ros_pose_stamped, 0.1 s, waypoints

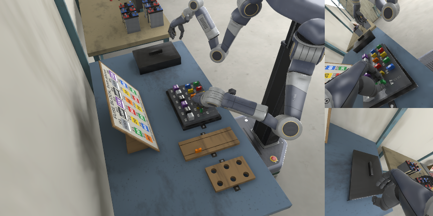R 383 -450 167, 0 1 -100, 83 -56 0, 30, tips 15 25 124, 21 69 125, 4 69 125, -12 70 122, -28 72 109. L 432 78 78, 0 -2 -100, -4 100 -2, 4, tips 15 -38 124, 23 -56 126, 7 -57 125, -10 -42 56, -22 -42 51. Base. Camera 785 795 993, -13 -65 -75, -95 29 -8
right_pose: {position: {x: 0.3834, y: -0.4501, z: 0.1673}, orientation: {x: -0.884, y: -0.468, z: -0.002, w: 0.003}}
right_gripper: {position: 0.0299}
right_thumb: {thumb_x: 0.0149, thumb_y: 0.0245, thumb_z: 0.1243}
right_index: {index_x: 0.0210, index_y: 0.0694, index_z: 0.1253}
right_middle: {middle_x: 0.0041, middle_y: 0.0695, middle_z: 0.1252}
right_ring: {ring_x: -0.0124, ring_y: 0.0701, ring_z: 0.1217}
right_little: {little_x: -0.0278, little_y: 0.0721, little_z: 0.1091}
left_pose: {position: {x: 0.4320, y: 0.0775, z: 0.0775}, orientation: {x: -0.018, y: 1.000, z: -0.010, w: 0.001}}
left_gripper: {position: 0.0035}
left_thumb: {thumb_x: 0.0148, thumb_y: -0.0379, thumb_z: 0.1244}
left_index: {index_x: 0.0233, index_y: -0.0559, index_z: 0.1260}
left_middle: {middle_x: 0.0071, middle_y: -0.0569, middle_z: 0.1249}
left_ring: {ring_x: -0.0103, ring_y: -0.0420, ring_z: 0.0564}
left_little: {little_x: -0.0218, little_y: -0.0415, little_z: 0.0513}
base: {forward: 0.0000, left: 0.0000, turn_left: 0.000}

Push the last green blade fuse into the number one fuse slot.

right_pose: {position: {x: 0.3835, y: -0.4504, z: 0.1679}, orientation: {x: -0.882, y: -0.472, z: -0.002, w: 0.003}}
right_gripper: {position: 0.0296}
right_thumb: {thumb_x: 0.0150, thumb_y: 0.0242, thumb_z: 0.1244}
right_index: {index_x: 0.0209, index_y: 0.0696, index_z: 0.1256}
right_middle: {middle_x: 0.0041, middle_y: 0.0699, middle_z: 0.1253}
right_little: {little_x: -0.0278, little_y: 0.0720, little_z: 0.1091}
left_pose: {position: {x: 0.4320, y: 0.0775, z: 0.0693}, orientation: {x: -0.015, y: 1.000, z: -0.011, w: 0.002}}
left_gripper: {position: 0.0000}
left_thumb: {thumb_x: 0.0179, thumb_y: -0.0602, thumb_z: 0.1152}
left_index: {index_x: 0.0208, index_y: -0.0430, index_z: 0.1210}
left_middle: {middle_x: 0.0060, middle_y: -0.0470, middle_z: 0.1199}
left_ring: {ring_x: -0.0101, ring_y: -0.0418, ring_z: 0.0565}
left_little: {little_x: -0.0210, little_y: -0.0402, little_z: 0.0526}
base: {forward: 0.0001, left: 0.0004, turn_left: 0.001}
